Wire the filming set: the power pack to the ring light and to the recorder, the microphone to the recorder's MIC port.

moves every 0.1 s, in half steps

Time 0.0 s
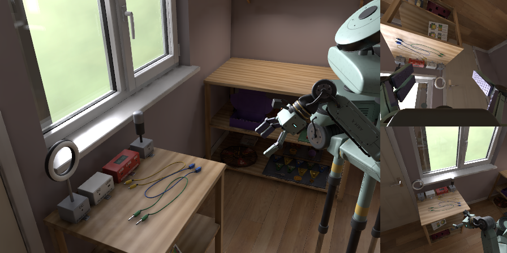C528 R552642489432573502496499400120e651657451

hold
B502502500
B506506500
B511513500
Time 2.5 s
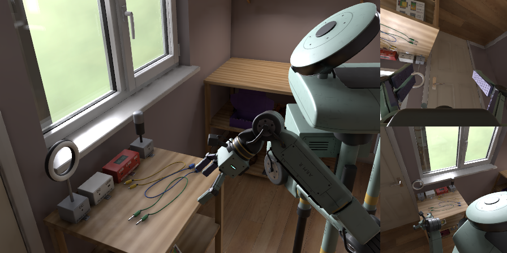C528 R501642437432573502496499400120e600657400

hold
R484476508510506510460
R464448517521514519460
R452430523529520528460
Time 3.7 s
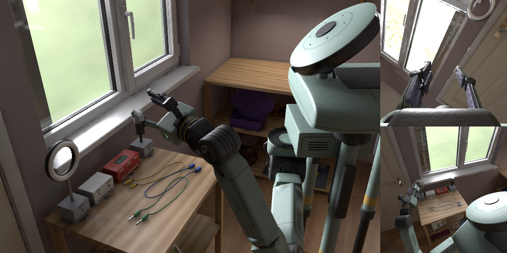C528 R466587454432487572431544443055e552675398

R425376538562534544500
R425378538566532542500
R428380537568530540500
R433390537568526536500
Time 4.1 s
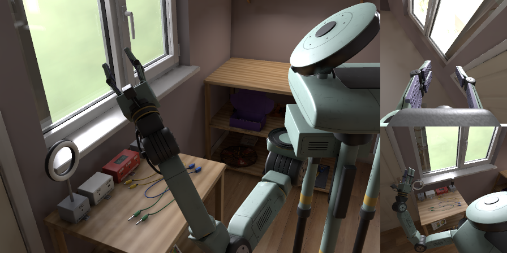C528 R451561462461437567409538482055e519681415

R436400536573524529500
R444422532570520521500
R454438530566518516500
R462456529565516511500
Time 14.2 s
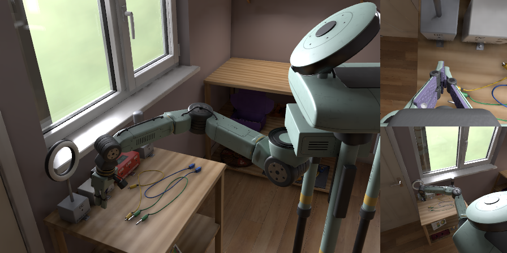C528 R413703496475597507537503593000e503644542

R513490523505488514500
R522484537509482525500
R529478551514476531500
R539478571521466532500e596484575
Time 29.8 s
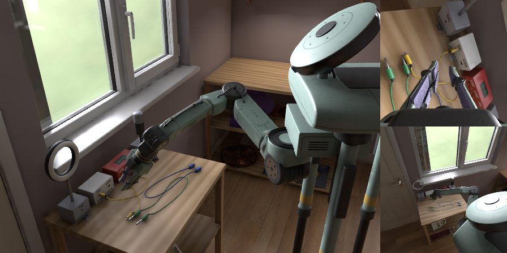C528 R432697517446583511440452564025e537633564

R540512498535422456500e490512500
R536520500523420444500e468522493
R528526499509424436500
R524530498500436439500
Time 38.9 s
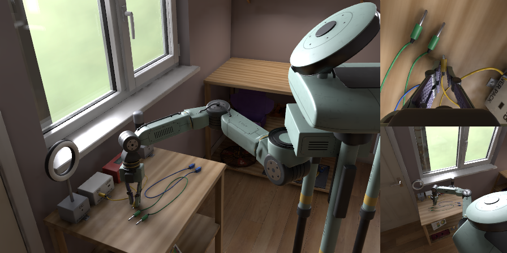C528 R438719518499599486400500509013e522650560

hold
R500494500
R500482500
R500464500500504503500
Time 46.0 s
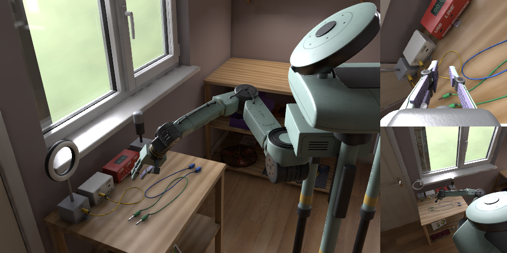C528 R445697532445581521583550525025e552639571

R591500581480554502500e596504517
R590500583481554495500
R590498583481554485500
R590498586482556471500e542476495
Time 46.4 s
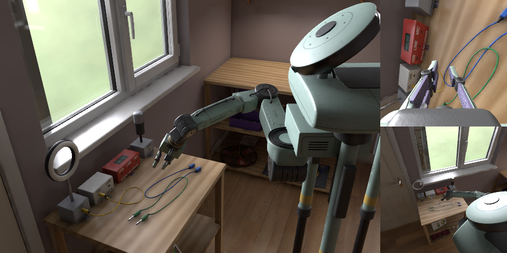C528 R465696549457585529586549484025e571640573

R592496590485560458500e511458489
R589498590488560447500e480456487
R585502587492560438500
R570512570496550444500
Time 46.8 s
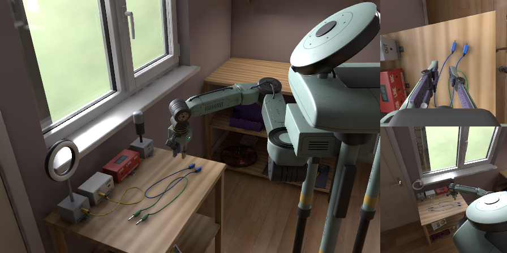C528 R484697568502595530581516444025e570632571

R547522547499534459500
R524528524500518477500
R508524509
R502516504
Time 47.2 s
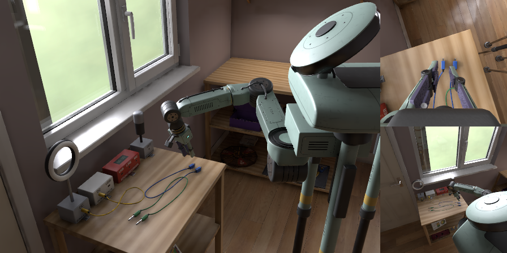C528 R491702574525593527572500431024e564633571

hold
hold
R498500499
hold
hold
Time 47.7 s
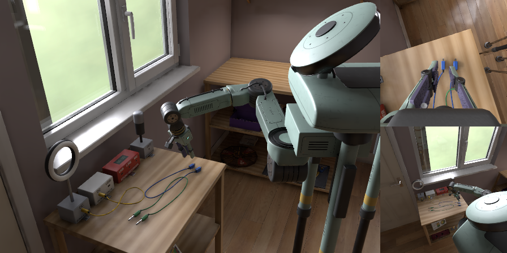C528 R491702574526593527572500431024e564633571

hold
R499518502
R499536502e493510502
R498552499
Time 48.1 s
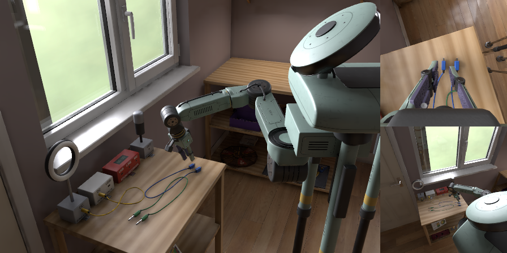C528 R491708575526593527572500431025e563635572

R498554499500502500500
R500548500
R500534500
R500522500
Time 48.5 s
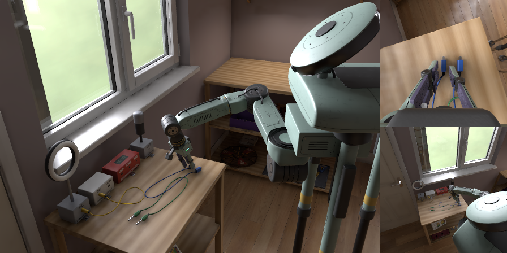C528 R491717575526593527572500430025e562640573

R500514500
hold
R500502500
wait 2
R500500500500500500476
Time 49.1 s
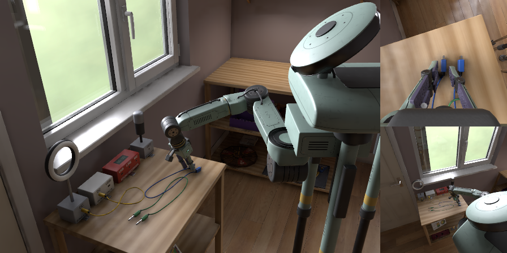C528 R491718575526593527572500430024e562641573

hold
hold
hold
hold
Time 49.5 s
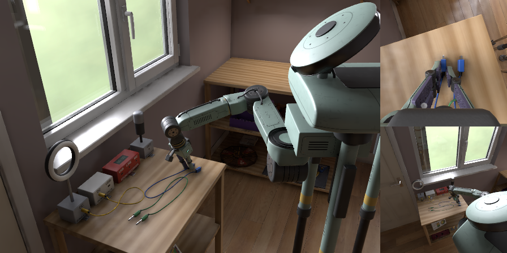C528 R491718575526593527572500430012e562641573

hold
hold
hold
R500494500
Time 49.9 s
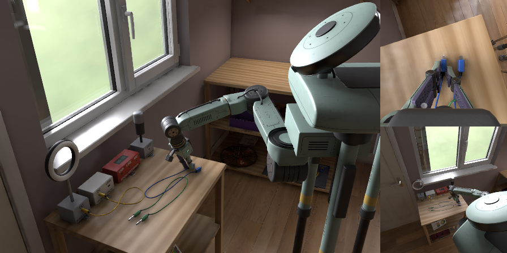C528 R491718575526593527572500430011e562641573

R500482500
R498464499502496501500
R494446495503488502500e509464492
R482442484505468509500e522460492
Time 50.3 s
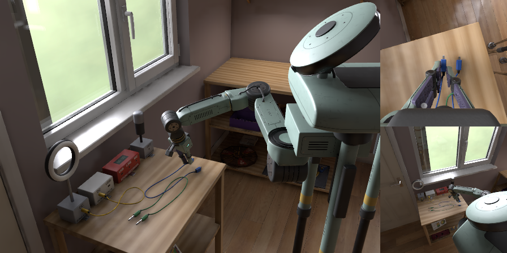C528 R489709574522593530576503435011e563637572

R468448470510440520500e541468494
R458460462511422529500e564486499
R455468460507416533500e579506503
R452474460500418536500e586532507
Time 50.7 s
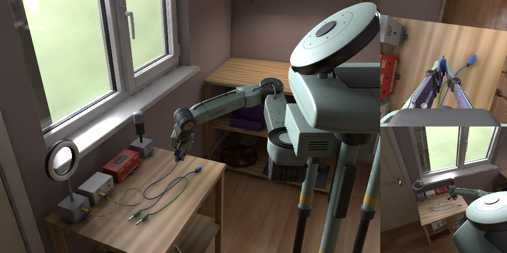C528 R481701566482591537596524486011e574633572

R445480460495418539500e589560509
R436484455488418544500e584590510
R427488451479420547500e564614509
R417494448469428549500e533632510
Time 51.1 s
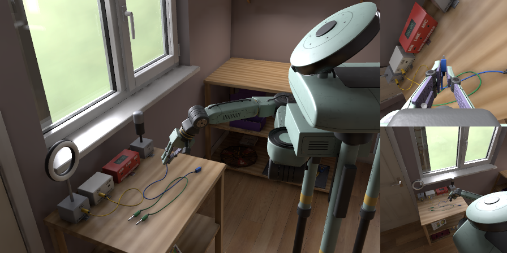C528 R467697555441581504577554535011e590650573

R405502443461436550500
R402510441454444545500
R400516440450452542500
R405522443450464535500
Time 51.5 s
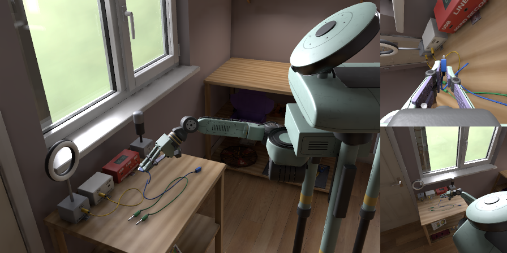C528 R446699543427552456540585535011e582682573

R409528444452474529500e410628460
R415536449454482523500e411610451
R423542462458488518500e419594447
R439544478469492514500e437572451
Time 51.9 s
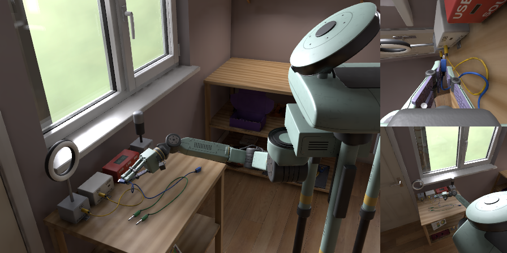C528 R429707534429523434522597510011e563706563

R459540494481498508500e462544465
R478528503489502504500
R488518506
R493512502
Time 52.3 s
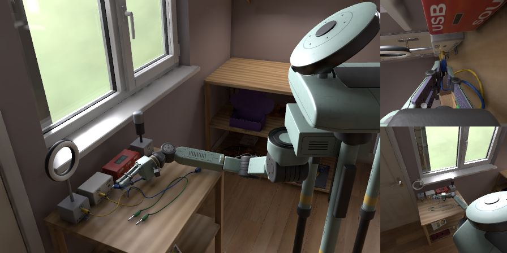C528 R424712534428516433519598503011e557713558

hold
hold
hold
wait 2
R500500500499500502500e503488510
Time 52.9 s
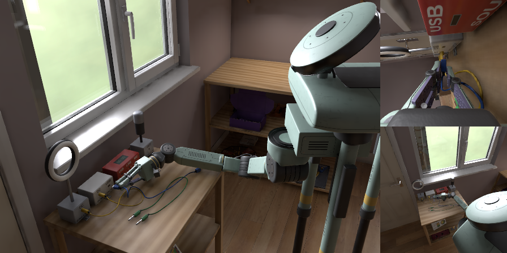C528 R424713534428516433519598503011e556713558

Re507466526
Re509450535
Re506442535
Re504438534
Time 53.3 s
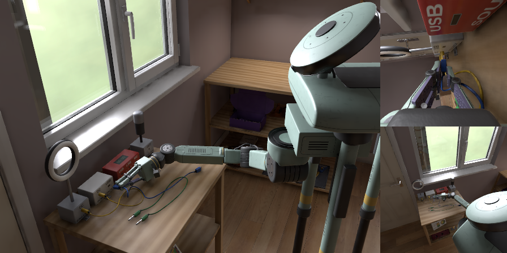C528 R424713534428515433518598502011e558703564

Re501442528
Re497442526
Re496442522
Re494448518
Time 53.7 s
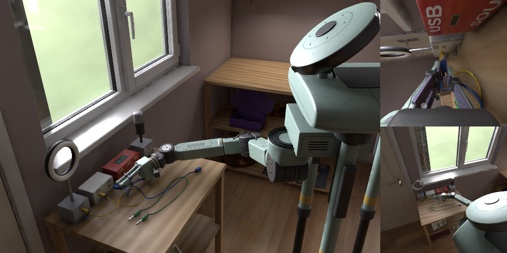C528 R424713534428515433518598502011e558691569

hold
hold
hold
R496504505498500503500
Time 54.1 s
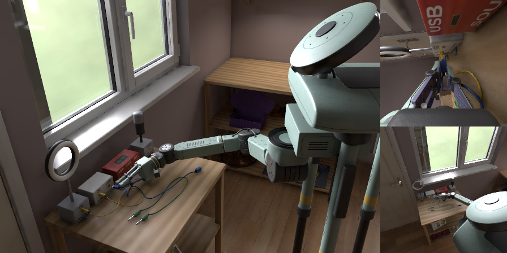C528 R424713534428515433518598502011e557688571

R491508508495500506500
R488508509494502508500e492542484
R487506507494502508500e492542481
R488504506e490532484
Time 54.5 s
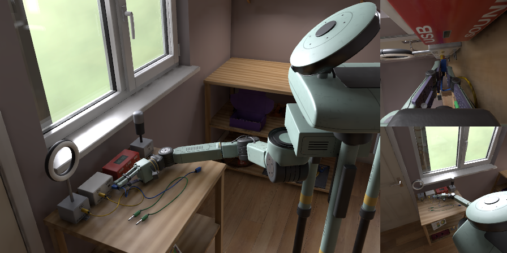C528 R421714536427508433513599498011e556695568

R488502506498502503500e490526487
R489500504499502504500e492520491
R492500504e492516491
R493500502500500503500e492516491
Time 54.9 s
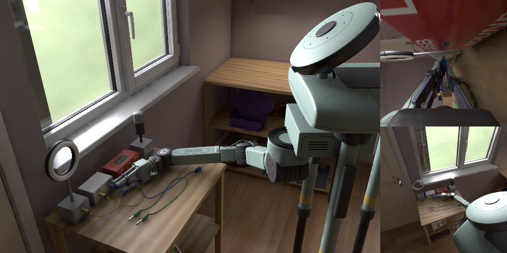C528 R420714537426506433511599498011e554699565

R493502502500500503500e495516491
hold
hold
R493502502502502501500
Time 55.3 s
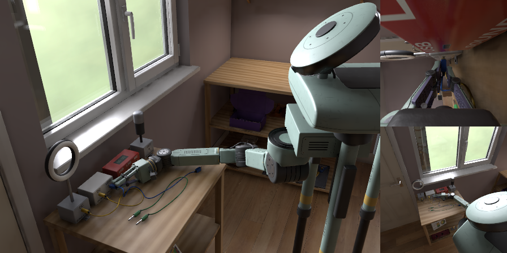C528 R419714537427505432509600498011e553701564

R490502503502502504500e493514489
R489504504503502505500e491520485
R486504505505504504500e491518488
R482504506505504504500e489510491
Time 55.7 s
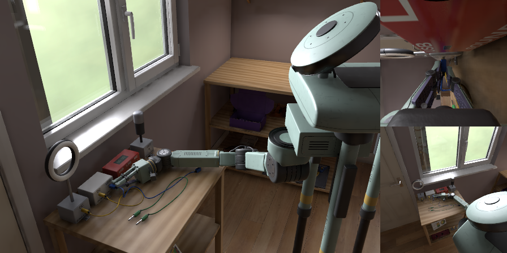C528 R419715537427505432506600500011e552705562

R481502508504504501500e485506493
R481502508503502500500e482504494
R479502511500502500500e479506491
R477502510e482508491
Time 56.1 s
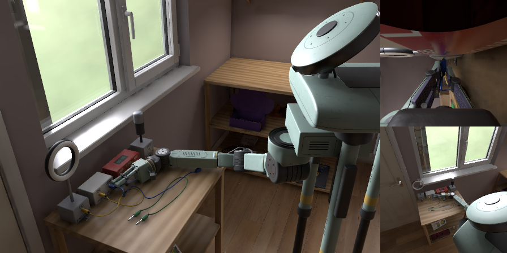C528 R418715538429505430506600501011e550706561

R475502509502510501500e489510491
R481502505500508500500e493508492
R481502508500506500500e489508491
hold
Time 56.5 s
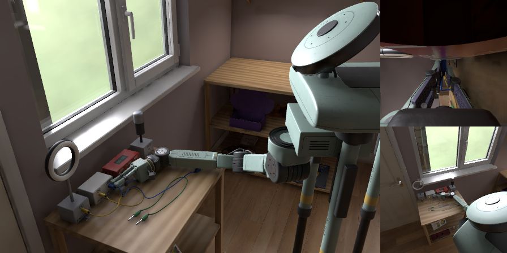C528 R418715538428507431507600503011e549707559

R481502508499506502500
hold
hold
hold
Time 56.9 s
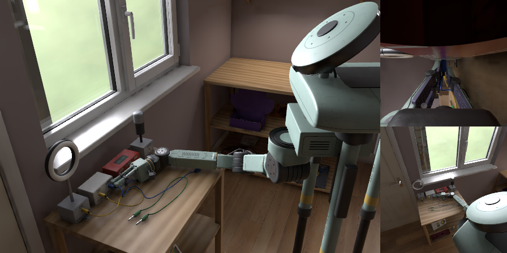C528 R418715538428507431506600503011e549708559

R488502503
R494502501
R498502499
R501502498
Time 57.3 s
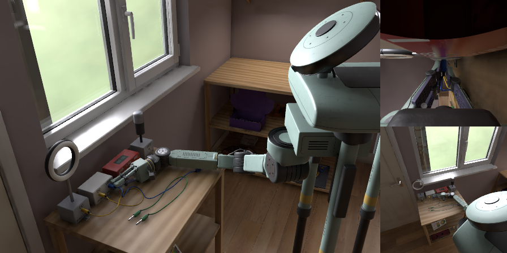C528 R418715538427507432507600503011e550708559

R501502498
hold
hold
R501502498496500502513
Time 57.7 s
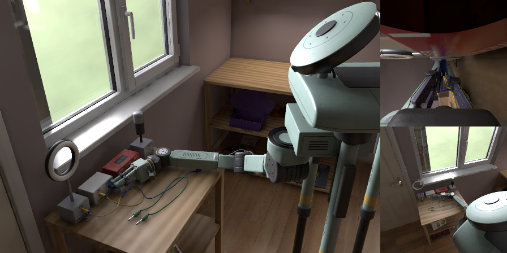C528 R418715538426507433507600503011e551708559

hold
hold
hold
hold
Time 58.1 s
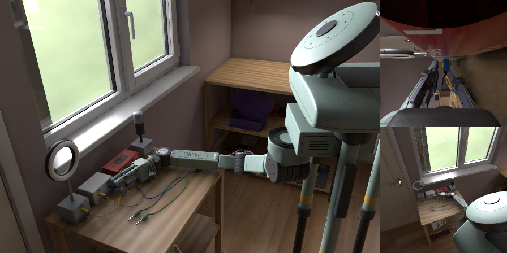C528 R418713538426506432505600502024e551708559

hold
R504512501500500497500
R511510509504500495500
R520500516509500495500
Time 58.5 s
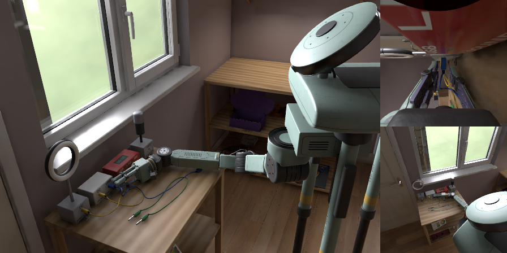C528 R420715539427508433508600504024e552708560

R530478521518498494500
R537460514529500489500
R537446501538502487500e544400554
R542444495544508483500e554370558
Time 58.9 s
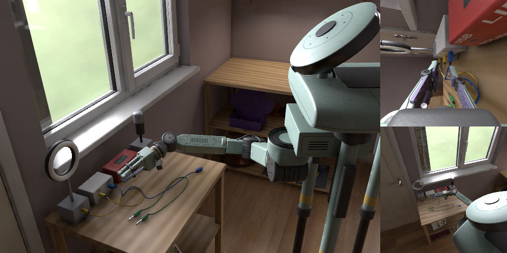C528 R427705541427529438515595527024e560695568

R548454500544518479500e562342551
R553470506541528476500e561324535
R556484513538534474500e550316514
R556490516535538474500e533320493
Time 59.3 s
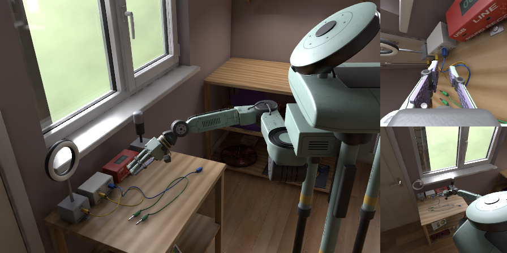C528 R439699543425557468539579547024e573658576

R555492515530540478500e525356481
R553494513528540481500e519408482
R553496516526542480500e511454489
R569496526522556479500e511488496
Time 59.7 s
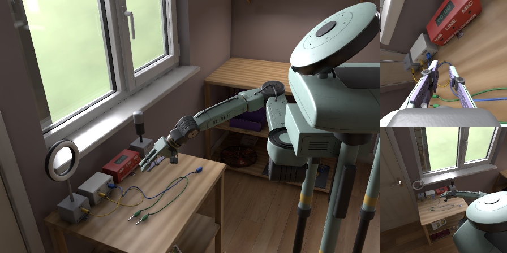C528 R451698545430571503565561545024e577637572

R588494536519574479500e502480494
R602492544506586479500e498486496
R609494549493592477500e496492499
R609498552482590468500e488494499
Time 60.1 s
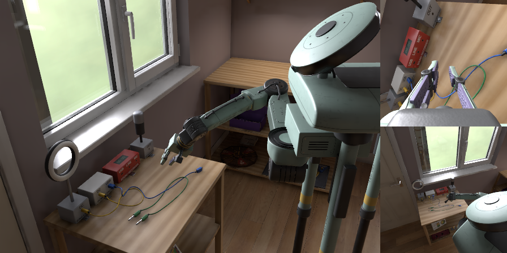C528 R473697554456581540588548498024e579634572

R605496551476586459500e476502502
R600498550474584449500
R594502548474580442500e451480495
R573512537480562451500e456474491
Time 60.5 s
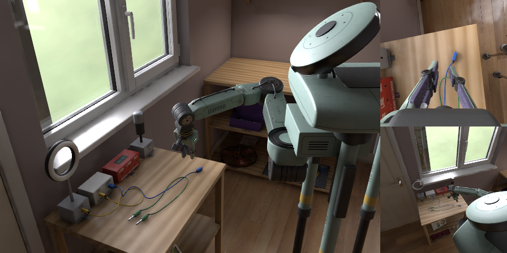C528 R493697565511593534580512441024e573632571

R548524523486542466500e470492497
R527530511492522481500
R509526505
R502514501498502499500
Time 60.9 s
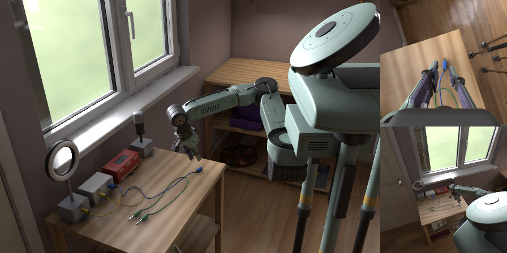C528 R498702568526593527572500430024e569632571

hold
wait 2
R498502499
hold
R500500500
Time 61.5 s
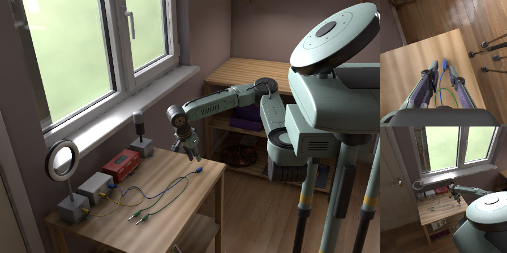C528 R498703568526593526571500430024e569633571

hold
R500500500
R501512498500502500500
R503530500
R503548500500504500500
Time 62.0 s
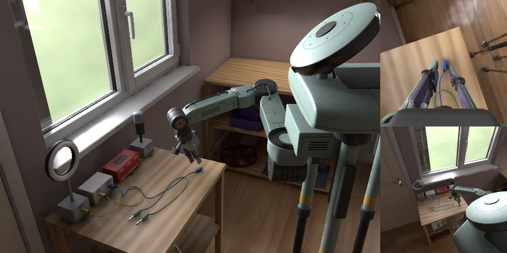C528 R498707568527593526571500429024e569634572

R504556498500504500500
R501552498500504500500e495520506
R501540498
R500526500
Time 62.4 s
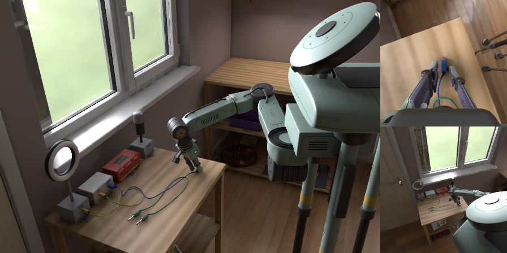C528 R499717567527593525569500427024e568639573

R500516500
R500508500
hold
hold
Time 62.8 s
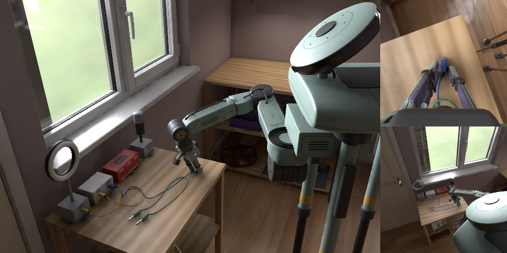C528 R499718567527593526569500427024e567641573

R500500500500500500476
hold
hold
hold
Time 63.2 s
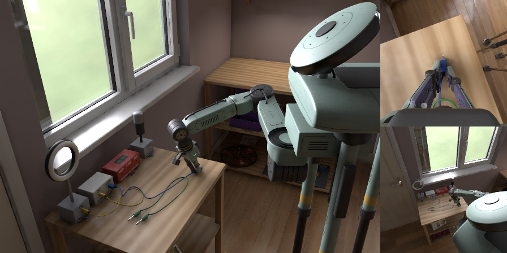C528 R499718567527593526569500427012e567641573

hold
hold
hold
hold
